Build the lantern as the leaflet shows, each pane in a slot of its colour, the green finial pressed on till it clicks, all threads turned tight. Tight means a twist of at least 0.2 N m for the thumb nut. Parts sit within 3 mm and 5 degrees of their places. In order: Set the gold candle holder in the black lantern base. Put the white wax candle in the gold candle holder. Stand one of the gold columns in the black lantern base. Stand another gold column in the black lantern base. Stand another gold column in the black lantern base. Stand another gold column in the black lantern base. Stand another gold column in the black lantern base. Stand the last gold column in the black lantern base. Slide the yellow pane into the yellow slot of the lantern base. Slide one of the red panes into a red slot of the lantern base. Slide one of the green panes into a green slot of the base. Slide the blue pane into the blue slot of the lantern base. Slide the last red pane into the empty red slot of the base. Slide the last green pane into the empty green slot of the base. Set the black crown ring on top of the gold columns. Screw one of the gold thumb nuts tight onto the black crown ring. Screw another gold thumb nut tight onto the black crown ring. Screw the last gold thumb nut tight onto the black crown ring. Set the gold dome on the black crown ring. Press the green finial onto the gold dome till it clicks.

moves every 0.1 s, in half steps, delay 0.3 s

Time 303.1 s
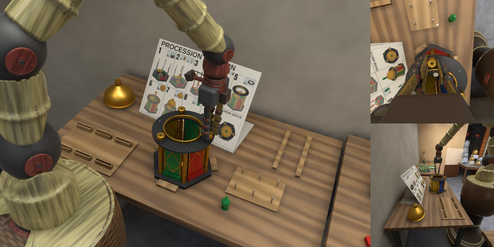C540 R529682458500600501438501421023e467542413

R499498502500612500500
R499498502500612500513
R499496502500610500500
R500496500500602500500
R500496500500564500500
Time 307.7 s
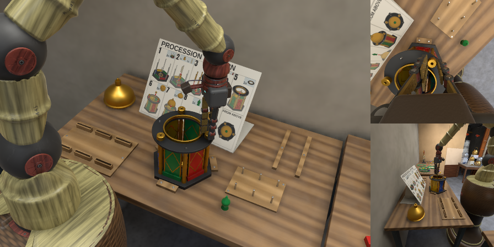C540 R529682458501600501522501403023e466542413

R497496503502552501500
R497496503500552500500
R497498503500552500500
R497498503503552499500
R497498503503552499500
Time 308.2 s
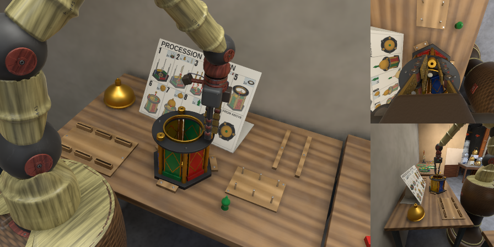C540 R529682458500600501466501406023e467542413

R497496503502550501500
R498496504500538500500
R499496502500526500500
R499496502503522499500
R499496502503520499500
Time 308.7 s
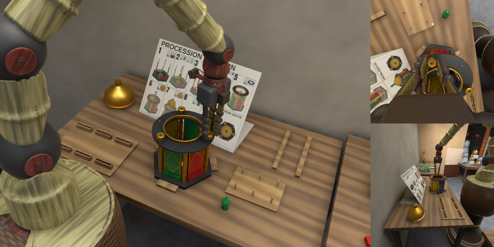C540 R529682458500600501429501430023e466542413

R498496499500494500500
hold
hold
hold
hold
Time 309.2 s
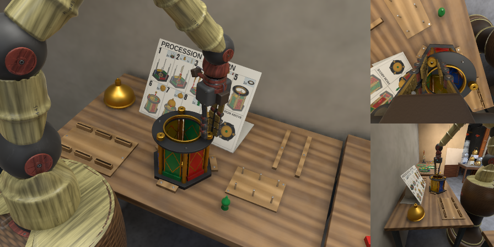C540 R529682458500600501424501435023e466542413

R499496497500520500500
R499496497500538500500
R499496497500532500500
hold
hold
R499496497500502500517
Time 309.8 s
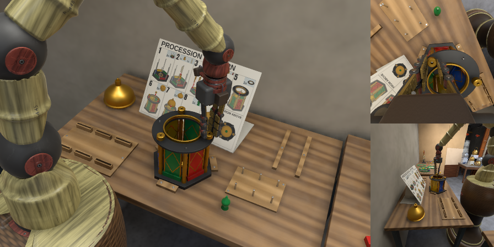C540 R529682458500600501416500446023e466542413

hold
hold
hold
hold
R498498499
hold
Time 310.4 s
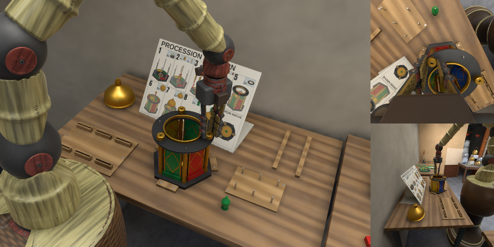C540 R529682458500600501413500451027e466542413

hold
hold
R498470499
R494444504500500500506
R471442531
R442460559
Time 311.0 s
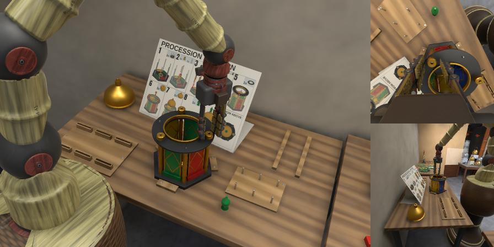C540 R529682458500600500413500451040e466542413

R429480582
R423498590
R422510589
R422514588
R421516585
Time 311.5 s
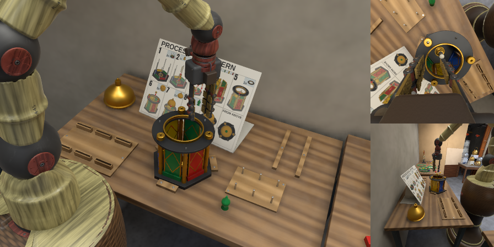C540 R519671470501600500413501451043e458538413

R423516586502500501500
R422516588
R422518588
R423518586
R425518587
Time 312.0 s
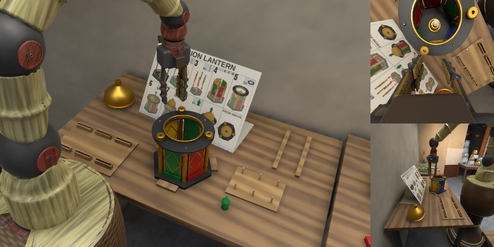C540 R498675494501600499413500451046e453541426

R425518587
R425520587
R425520587
R425520587
R426522585
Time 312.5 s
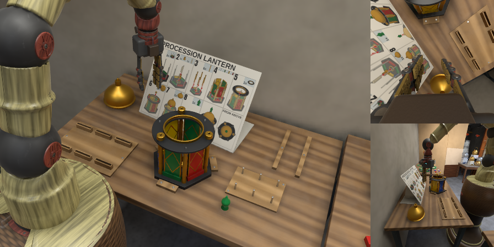C540 R477681519501600499413500451046e448548441

R426526585
R427528583
R432532577
R450532556
R469528534
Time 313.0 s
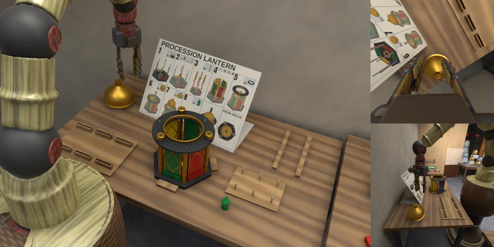C540 R457687544500600499413500451046e440558458

R487516514
hold
hold
hold
hold
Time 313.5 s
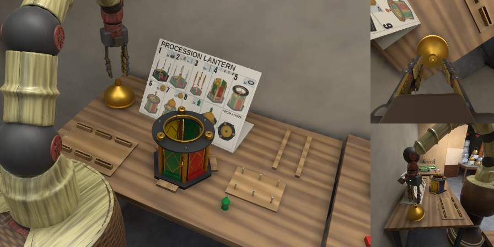C540 R445695557500600499413500451046e435569469

hold
R499522497
R497546497
R495552496
R497536497501500498500
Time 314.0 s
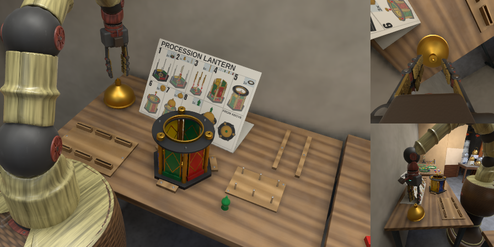C540 R445695557500600500413500451046e435569469

R500514496
R500500496
hold
R499496497502500501469
hold
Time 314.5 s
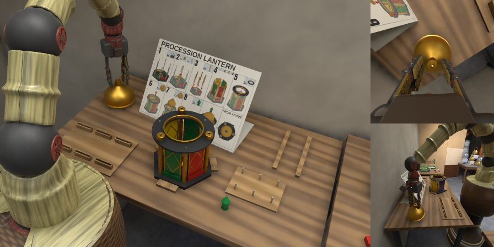C540 R444706557501600500413501451046e435574472

hold
hold
R502496496
hold
hold
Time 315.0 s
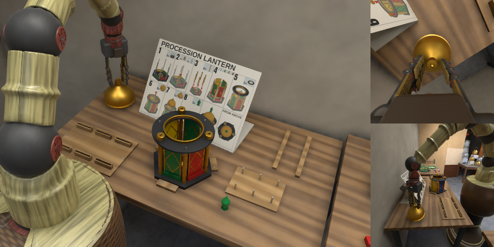C540 R444706558500600501413501451039e435574472

hold
hold
hold
hold
hold
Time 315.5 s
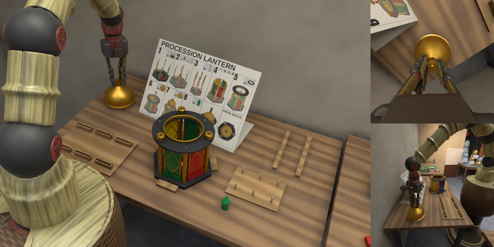C540 R444706557500600501413501451023e435574472

hold
hold
R500496496
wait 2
R502496496
hold
R502492496
R503472495
R504448491
R516422474
R532408453
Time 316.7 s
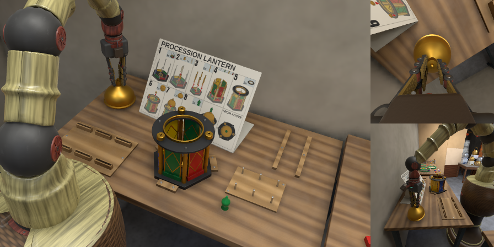C540 R444706557500600501413501451022e435574472

R548404434
R558414421
R563424415
R564432413
R566438409
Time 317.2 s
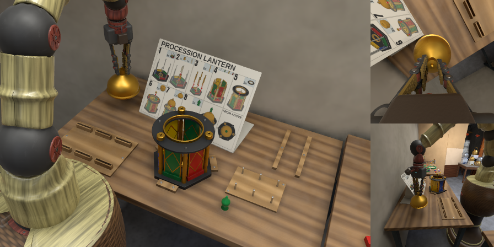C540 R452684546500600502413501451022e438559459

R568442406
R568444404
R571444403
R571448403
R571452403
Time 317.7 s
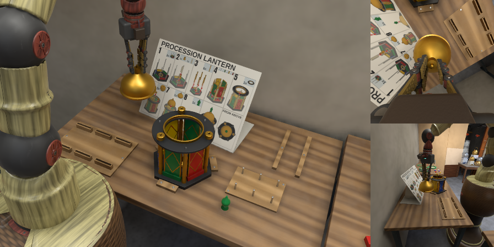C540 R470668522500600502413501451022e443544438

R574454402
R575458400
R575464400
R575470398
R575488400496500500500
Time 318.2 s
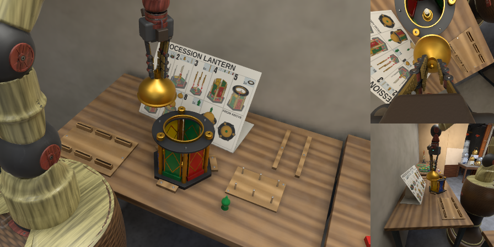C540 R489655496500600502413501451022e444534417

R569508406
R548530434
R525538465
R508528486
hold
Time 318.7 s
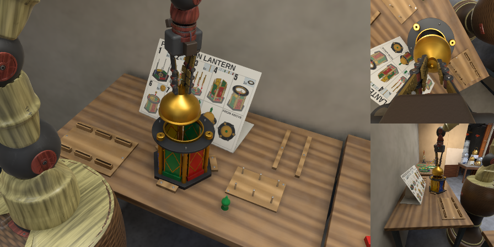C540 R506652472499600501413500451022e445531404

R499496497
hold
hold
R499502497503500499500
R498506499
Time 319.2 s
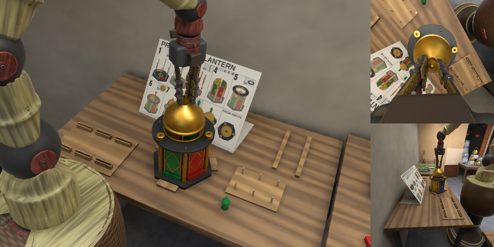C540 R510658468500600500413500451022e447532405

R497508497
R497506497501500498500
R497508497
R499506497
R499508497
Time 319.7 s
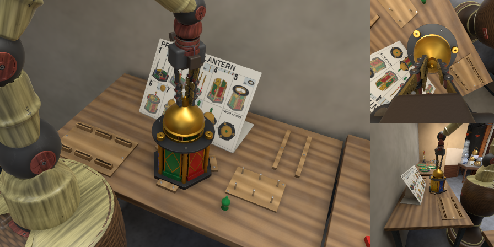C540 R509660467501600501413501451022e448533405

R499508497
R499508497
R499508497
R499506497
R499502497
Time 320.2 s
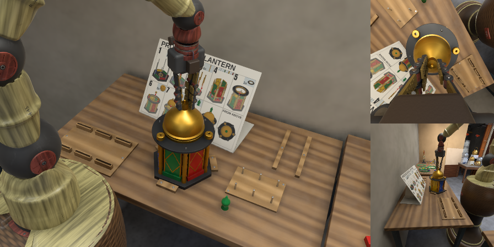C540 R509663467501600501413502451022e448533406

R499496497
hold
hold
hold
hold
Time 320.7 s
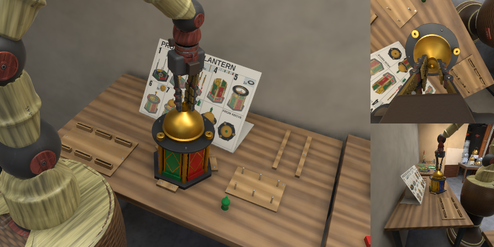C540 R509665467501600501413502451022e449534407

hold
R499496497500500500520
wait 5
R500498500
hold
hold
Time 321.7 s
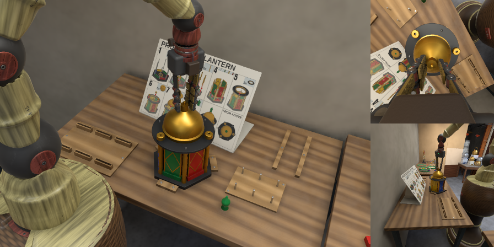C540 R509664467501600501413502451034e449534406

hold
R500470496
R502448492500500500504
R520464470
R541502444
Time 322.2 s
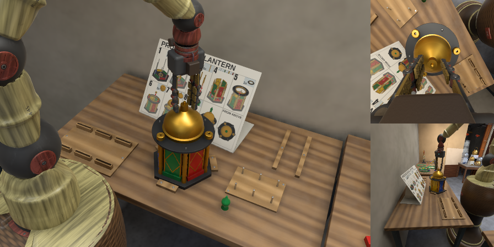C540 R509664467501600501413501451042e449534407

R557536429
R562556423
R561566420
R558568421500500500500
R559568424
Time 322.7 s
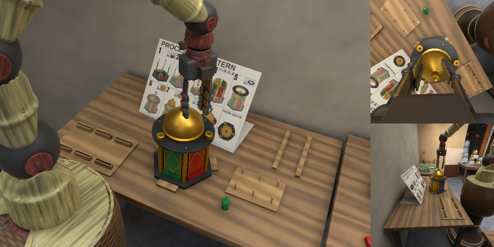C540 R517661458501600501413501451046e450533403

R557574425498500499500
R551580431
R549586437
R540592446
R530594459
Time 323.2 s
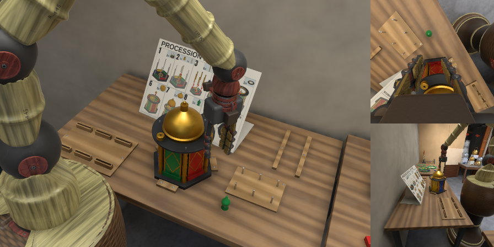C540 R535683435499600501413500451046e465539403

R515580476
R505556489
R499526497
R496506498
hold
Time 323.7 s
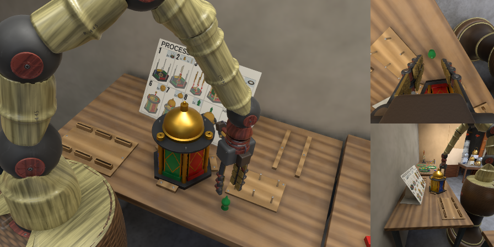C540 R543707424499600501413500451046e484552404

hold
hold
hold
R497498501
R497498503
hold
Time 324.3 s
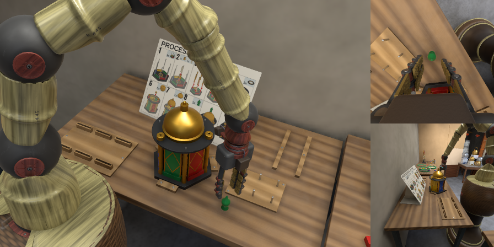C540 R543709424500600501413501451046e486554404

hold
hold
R498516499
R498538499
R498550499
R498550499
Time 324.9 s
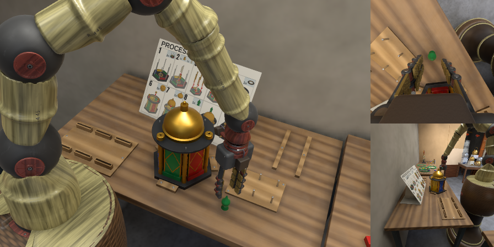C540 R543709424500600501413501451046e486554405

R498540499
R498524499
R498510499
hold
hold
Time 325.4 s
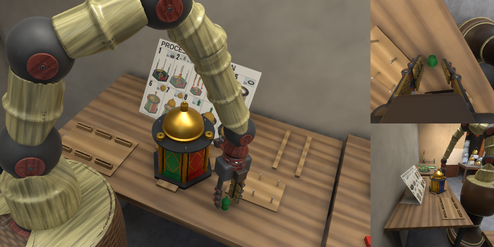C540 R544722424500600501413500451046e494562407

R496496498500500500463
hold
hold
R497496501
hold
hold
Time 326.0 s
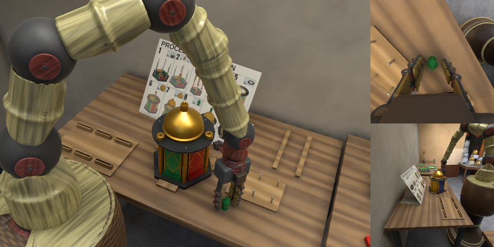C540 R544723424500600501413500451046e494563407

hold
hold
hold
hold
hold
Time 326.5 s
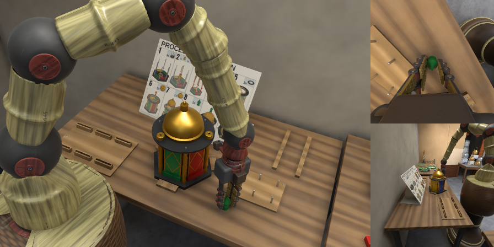C540 R544723424500600501413500451026e494563407

hold
hold
hold
R498476499
R497450501
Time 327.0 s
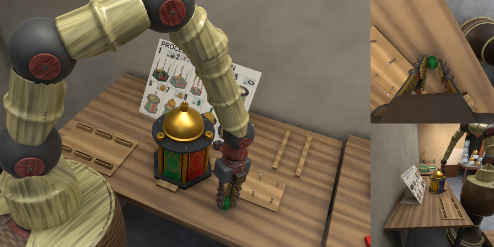C540 R544723424500600501413500451025e494563407

R492422507
R484404517
R476392529
R469392539
R461396546
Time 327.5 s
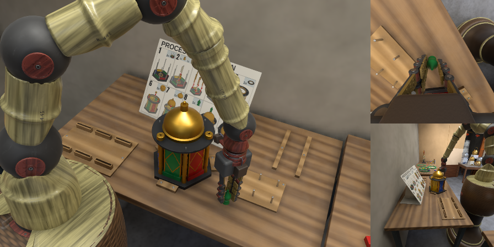C540 R543714425500600501413501451024e489557406

R456400552
R451402559
R447406562
R446410565
R445414567
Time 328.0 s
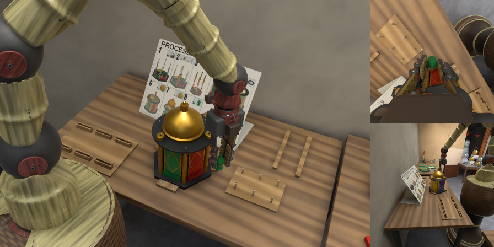C540 R535686436501600501413501451024e468542404

R445414567
R445416567
R444418569
R446428565
R461466546
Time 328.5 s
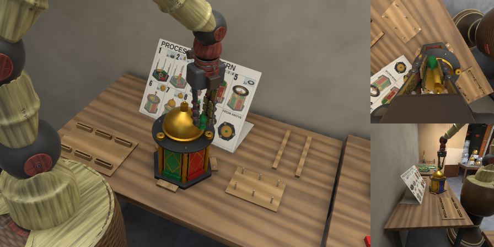C540 R520663453501600500413501451024e451533402

R480504524
R494514508
R499504502
hold
hold
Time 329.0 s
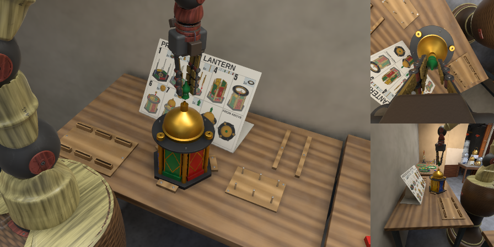C540 R509651467500600500413500451024e445531402

hold
hold
R501498498
R502498496
hold
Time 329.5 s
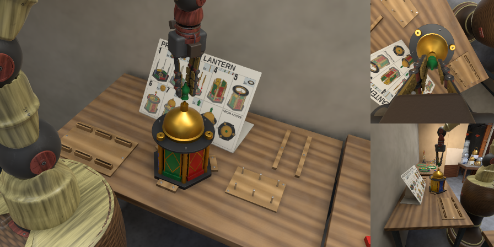C540 R509651468500600501413500451024e445531402

hold
hold
R497502497
R498508495
R498512495
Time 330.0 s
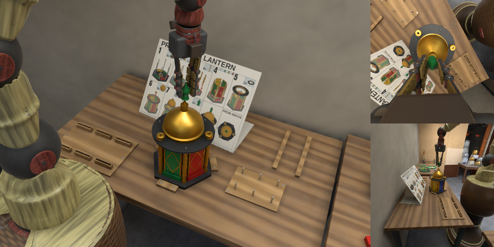C540 R509652468500600501413500451024e445531403

R499510497
R499508497
R499508497
R499510497
R499510497
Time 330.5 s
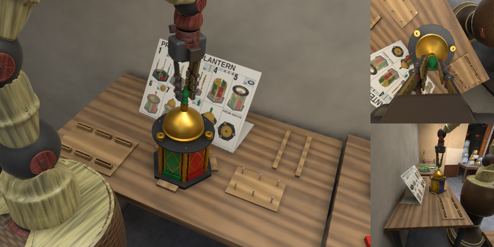C540 R509655467500600501413500451024e446531403

R499512497
R499514497
R499522497
R499530497
R499536497
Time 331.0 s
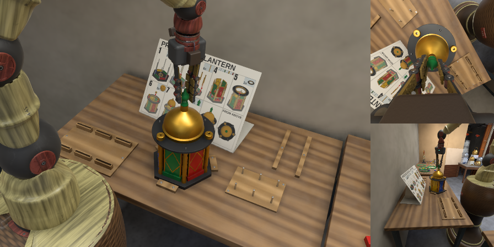C540 R509657467500600501413501451024e447532404

R499542497
R499542497
hold
hold
R499522497
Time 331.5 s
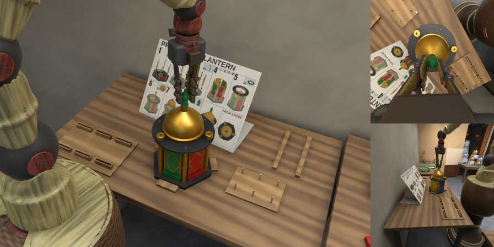C540 R509657468500600501413501451024e448532405

R498502499
R498496499
R499492497
hold
hold
